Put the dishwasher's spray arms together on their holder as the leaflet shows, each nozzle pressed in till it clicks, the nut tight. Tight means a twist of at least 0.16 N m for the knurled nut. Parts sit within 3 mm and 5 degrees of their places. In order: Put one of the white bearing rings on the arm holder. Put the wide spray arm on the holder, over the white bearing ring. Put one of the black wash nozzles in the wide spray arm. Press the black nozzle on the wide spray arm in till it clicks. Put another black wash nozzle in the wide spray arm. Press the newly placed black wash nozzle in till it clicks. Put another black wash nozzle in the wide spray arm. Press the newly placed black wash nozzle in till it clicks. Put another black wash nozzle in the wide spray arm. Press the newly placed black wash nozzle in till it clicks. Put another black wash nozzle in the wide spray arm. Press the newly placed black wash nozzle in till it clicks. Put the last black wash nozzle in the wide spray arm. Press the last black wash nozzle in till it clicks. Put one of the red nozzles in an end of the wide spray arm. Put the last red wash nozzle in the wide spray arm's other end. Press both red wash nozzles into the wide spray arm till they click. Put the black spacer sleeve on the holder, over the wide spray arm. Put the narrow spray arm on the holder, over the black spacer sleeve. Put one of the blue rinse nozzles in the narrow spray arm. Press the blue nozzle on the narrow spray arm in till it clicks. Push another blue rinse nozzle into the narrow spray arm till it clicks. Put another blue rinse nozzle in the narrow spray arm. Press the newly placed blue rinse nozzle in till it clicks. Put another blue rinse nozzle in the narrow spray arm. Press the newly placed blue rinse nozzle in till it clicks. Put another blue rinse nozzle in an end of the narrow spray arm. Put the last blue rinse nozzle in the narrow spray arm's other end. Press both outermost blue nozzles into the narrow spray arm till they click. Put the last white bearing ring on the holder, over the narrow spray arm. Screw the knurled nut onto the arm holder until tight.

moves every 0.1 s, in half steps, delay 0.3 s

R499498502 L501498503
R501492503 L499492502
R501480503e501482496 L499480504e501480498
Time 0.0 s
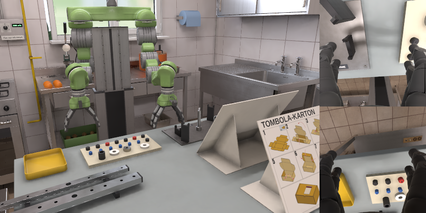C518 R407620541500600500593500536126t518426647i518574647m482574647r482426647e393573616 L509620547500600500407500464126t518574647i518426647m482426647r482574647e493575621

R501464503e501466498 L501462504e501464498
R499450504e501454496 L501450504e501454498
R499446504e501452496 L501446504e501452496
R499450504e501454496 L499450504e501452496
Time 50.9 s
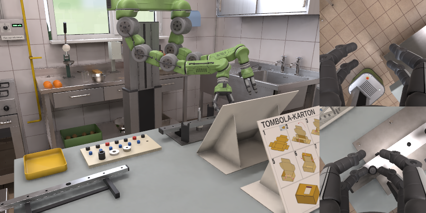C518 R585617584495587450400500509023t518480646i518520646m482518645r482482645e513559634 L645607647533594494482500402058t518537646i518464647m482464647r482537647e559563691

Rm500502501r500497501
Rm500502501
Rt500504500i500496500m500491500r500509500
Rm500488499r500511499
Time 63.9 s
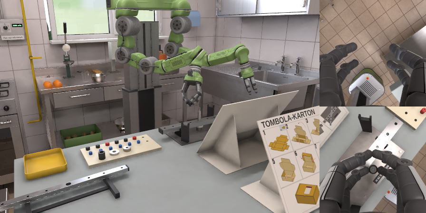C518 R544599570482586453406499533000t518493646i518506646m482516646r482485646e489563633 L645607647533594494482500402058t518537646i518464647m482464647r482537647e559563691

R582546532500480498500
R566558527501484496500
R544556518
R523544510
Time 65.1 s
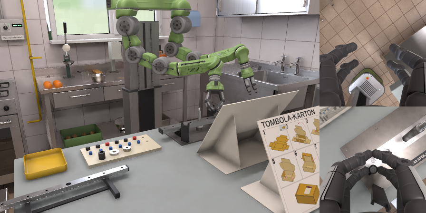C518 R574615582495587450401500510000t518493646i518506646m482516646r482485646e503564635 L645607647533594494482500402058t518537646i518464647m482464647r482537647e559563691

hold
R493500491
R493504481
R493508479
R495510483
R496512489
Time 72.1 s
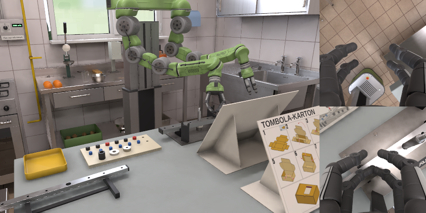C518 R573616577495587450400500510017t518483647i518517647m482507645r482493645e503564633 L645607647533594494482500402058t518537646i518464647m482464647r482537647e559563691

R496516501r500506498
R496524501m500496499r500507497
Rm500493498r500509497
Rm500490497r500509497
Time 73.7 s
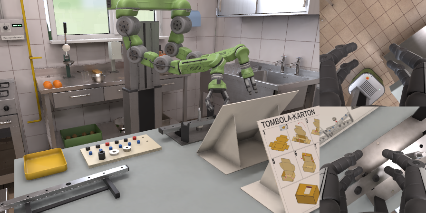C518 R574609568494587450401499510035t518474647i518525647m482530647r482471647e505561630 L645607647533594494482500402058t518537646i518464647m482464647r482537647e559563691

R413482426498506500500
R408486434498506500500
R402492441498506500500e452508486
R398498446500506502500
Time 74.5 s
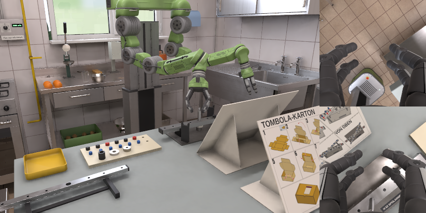C518 R538601536491587451402500518036t518474647i518526647m482527646r482473647e488562618 L645607647533594494482500402058t518537646i518464647m482464647r482537647e559563691

R390516469498506502500
R391520473498504502500
R390524477500504502500
R390524479500504500500
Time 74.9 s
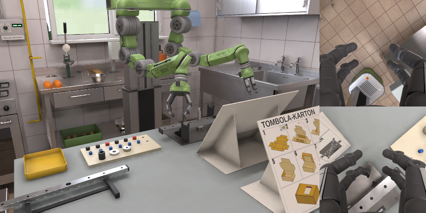C518 R518603528490587451402501521036t518474647i518526647m482527646r482473647e480565619 L645607647533594494482500402058t518537646i518464647m482464647r482537647e559563691

R391528484500504500500
R390532490500504502500
R389534495500504502500
R391538500
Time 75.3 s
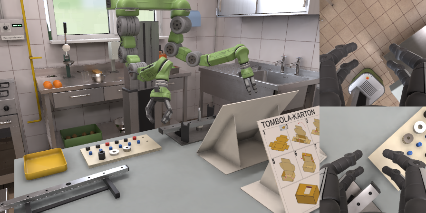C518 R495608523489587452403501524036t518474647i518526647m482527646r482473647e470569621 L644607647533594494482500402058t518537646i518464647m482464647r482537647e559563691

R394540504498502500500
R395544511
R400546516500502502500
R410546519
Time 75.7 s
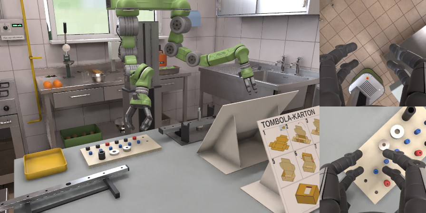C518 R469617522488587452403500526036t518474647i518526647m482527646r482473647e460574627 L644607647533594494482500402058t518537646i518464647m482464647r482537647e559563691

R432536517
R453526514
R476512508
R491504505
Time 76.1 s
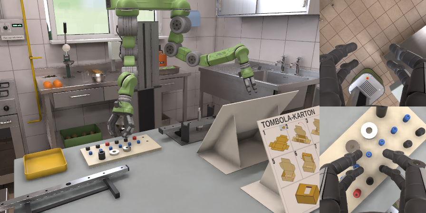C518 R452626525487587452404500526036t518474647i518526647m482527646r482473647e456577631 L644607647533594494482500402058t518537646i518464647m482464647r482537647e559563691

hold
hold
hold
R500498502
R502498502
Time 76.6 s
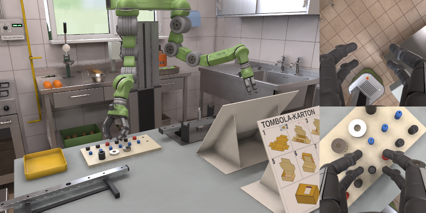C518 R447628526486587452404500526036t518474647i518526647m482527646r482473647e455578634 L644607647533594494482500402058t518537646i518464647m482464647r482537647e559563691

hold
R502498502
hold
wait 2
R498508502t500506500i500494500m500495500r500505500
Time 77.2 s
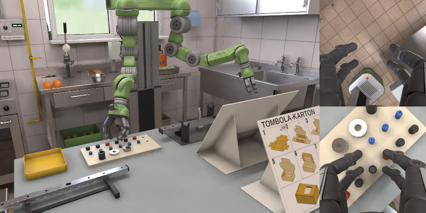C518 R448628526486587452404500526036t518474647i518526647m482527646r482473647e455578634 L644607647533594494482500402058t518537646i518464647m482464647r482537647e559563691

R500516502
R499516504t500506500i500494500m500495500r500505500
R500510502t500506500i500494500m500495500r500506500
R500506502t500506500i500494500m500495500r500505500
R500502502t500506500i500494500m500495500r500506500
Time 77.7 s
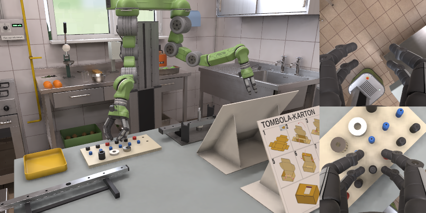C518 R448630526486587452404500527027t518479647i518522647m482523646r482477647e455578634 L644607647533594494482500402058t518537646i518464647m482464647r482537647e559563691

Rt500506500i500494500m500495500r500506500
Rt500506500i500494500m500495500r500506500
R500502502t500506500i500494500m500500499r500501500
Rt500506500i500494500m500500499r500500499
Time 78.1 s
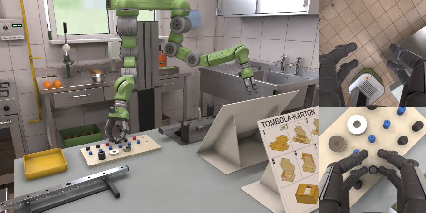C518 R448632526486587452404500526012t518487647i518515647m482517647r482483647e455579634 L644607647533594494482500402058t518537646i518464647m482464647r482537647e559563691

R498504502i500494500
R498504502t500506497i500491496m500489497r500512496
Rt500514491i500479487m500476490r500526489
Rt500509494i500487492m500484494r500518493
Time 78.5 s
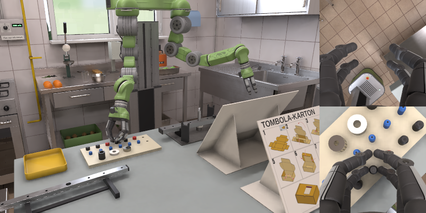C518 R448632526486587452404500526000t518493647i518509647m482517646r482484647e455579634 L644607647533594494482500402058t518537646i518464647m482464647r482537647e559563691

Rt500501499i500498498m500495499r500506498
R498496502t500500499
R500480500i500498499
R506462491t500501499
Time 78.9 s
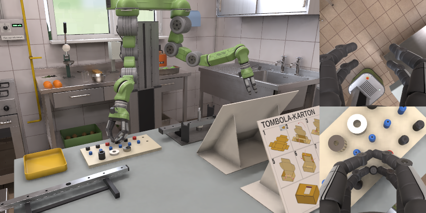C518 R448632526487587452404500526000t518495646i518506646m482516646r482486646e455579634 L645607647533594494482500402058t518537646i518464647m482464647r482537647e559563691

R520444475500502500500
R536434457500504500500
R553428448500506498500
R567426451500508498500
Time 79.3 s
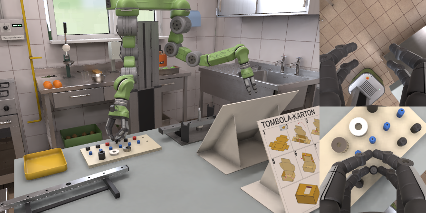C518 R449628526487587452404500526000t518494645i518507646m482517647r482486646e455578633 L644607647533594494482500402058t518537646i518464647m482464647r482537647e559563691

R578426458500510500500
R587430468500510500500
R594438481500512500500i500497499
R599444490500514500500t500502500
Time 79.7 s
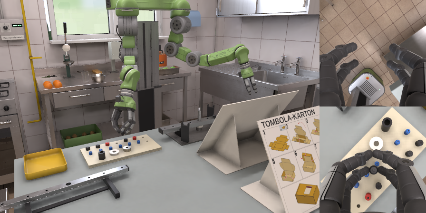C518 R459614516485587453405500531000t518494645i518507646m482517647r482486646e459572621 L644607647533594494482500402058t518537646i518464647m482464647r482537647e559563691

R604450499498514500500t500503500
R606454508498514500500
R607462516500514498500
R608468520500514498500t500502499
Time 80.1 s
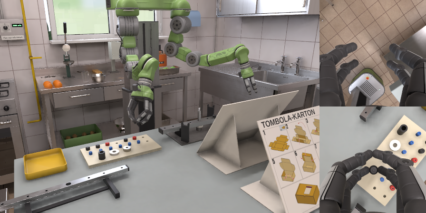C518 R482600510480587454409500540000t518494646i518507646m482517647r482486646e470563609 L644607647533594494482500402058t518537646i518464647m482464647r482537647e559563691

R607474526500516500500
R606478534500516500500
R605484540500516498500
R604490546500516498500
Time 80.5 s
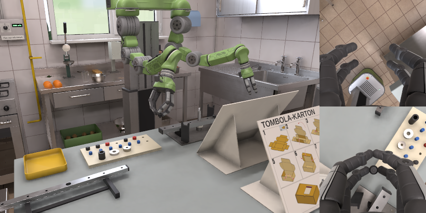C518 R505592514475586456413500550000t518494646i518507646m482517647r482486646e483556605 L644607647533594494482500402058t518537646i518464647m482464647r482537647e559563691

R603494552500516498500
R600498557500514498500
R595504561500514500500
R590510566500514500500
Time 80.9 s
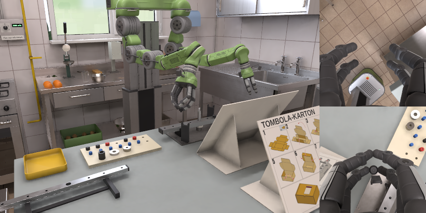C518 R524590521470586459419500559000t518494646i518507646m482517647r482486646e494551604 L645607647533594494482500402058t518537646i518464647m482464647r482537647e559563691

R583518573500514498500
R576524578500514498500
R567530582500512498500
R558536587500512498500
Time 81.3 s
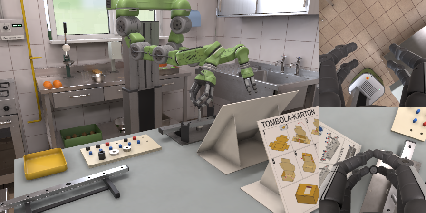C518 R545591534466586462426500568000t518494646i518507646m482517647r482486646e507544606 L645607647533594494482500402058t518537646i518464647m482464647r482537647e559563691

R545546591502510498500
R531552592502508498500
R513558589500506498500
R500558583
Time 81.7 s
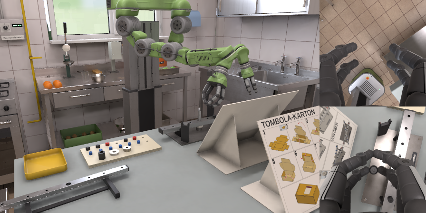C518 R562599553462586466434501575000t518494646i518507646m482517647r482486646e519542614 L645607647533594494482500402058t518537646i518464647m482464647r482537647e559563691

R491546565
R488532545
R492516523
hold
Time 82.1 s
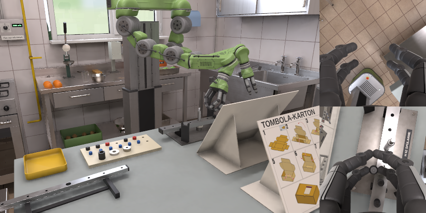C518 R566611572462586468437501578000t518494646i518507646m482517647r482486646e518551623 L645607647533594494482500402058t518537646i518464647m482464647r482537647e559563691

hold
R496498499
hold
R492498499
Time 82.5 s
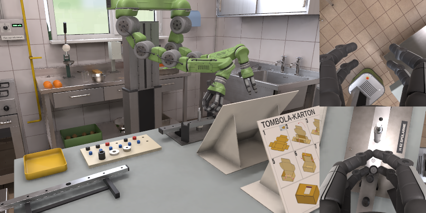C518 R565614576462587468437501577000t518494646i518507646m482517647r482486646e517553625 L645607647533594494482500402058t518537646i518464647m482464647r482537647e559563691

R485502491
R478508486
R478512486
R482512489
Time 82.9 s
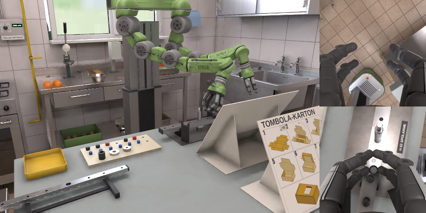C518 R564614575462587468437501577000t518494646i518507646m482517647r482486646e516553624 L645607647533594494482500402058t518537646i518464647m482464647r482537647e559563691

R489510494
R494508499
R498508502
R498508502
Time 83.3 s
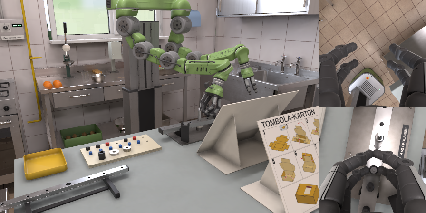C518 R561616573462587468437501578000t518494646i518507646m482517647r482486646e514555624 L645607647533594494482500402058t518537646i518464647m482464647r482537647e559563691

R496506501
hold
hold
R498502500
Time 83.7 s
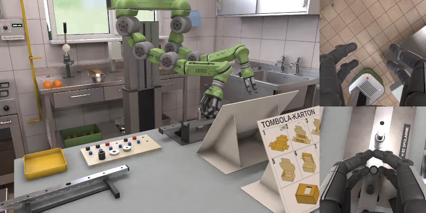C518 R561619573462587468437501578000t518494646i518507646m482517647r482486646e514556624 L645607647533594494482500402058t518537646i518464647m482464647r482537647e559563691

R500502500
hold
Rm500493498
R496502499
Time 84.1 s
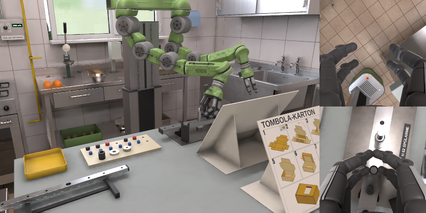C518 R561619572462587468437501578000t518494646i518507646m482517647r482486646e515556623 L645607647533594494482500402058t518537646i518464647m482464647r482537647e559563691

hold
Rt500489501i500509501m500492500r500509498
Rm500485495r500515494
Rm500485494r500514494
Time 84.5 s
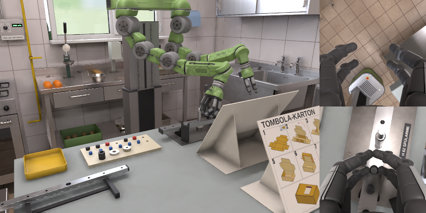C518 R561619572462587468437501577000t518494646i518507646m482517647r482487646e515556623 L645607647533594494482500402058t518537646i518464647m482464647r482537647e559563691

Rm500484493
hold
hold
Rr500512495
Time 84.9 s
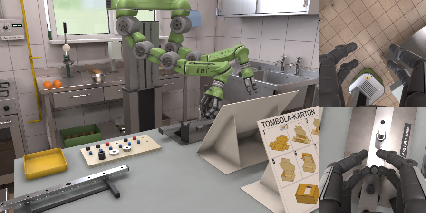C518 R561619572462587468437501577015t518484647i518515647m482518647r482488646e515556623 L645607647533594494482500402058t518537646i518464647m482464647r482537647e559563691

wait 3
R496506499
R496510499
R496514499
R494518499
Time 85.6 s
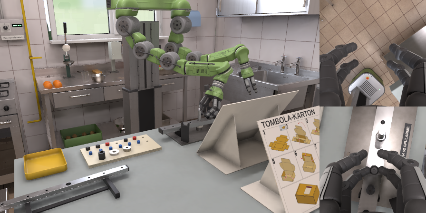C518 R561619572462587468437501577017t518483647i518516647m482517647r482488646e515556623 L645607647533594494482500402058t518537646i518464647m482464647r482537647e559563691

R494516499
R492516499
hold
hold
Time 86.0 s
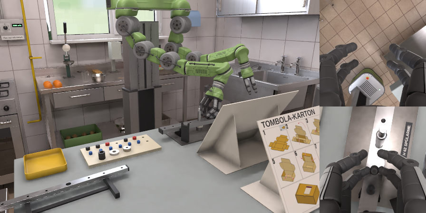C518 R562620572462587468437501577017t518483647i518516647m482517646r482488645e515556623 L644607647533594494482500402058t518537646i518464647m482464647r482537647e559563691

R494504499m500488497r500509497
R494498499m500496499r500503499
R494496499m500501500r500499500
R494496499t500498500i500502500
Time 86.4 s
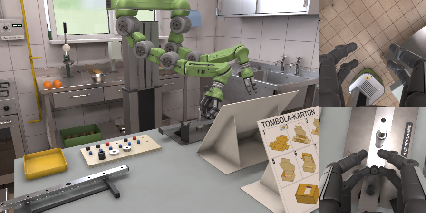C518 R561620572462587468437501577017t518483647i518516647m482517645r482488645e515556623 L644607647533594494482500402058t518537646i518464647m482464647r482537647e559563691

R494488501t500497500i500503500m500501500r500498500
R496478501t500497500i500504500m500502500r500498500
R498472502t500495500i500506500m500505500r500494500
R496474501i500504499m500504500r500493500
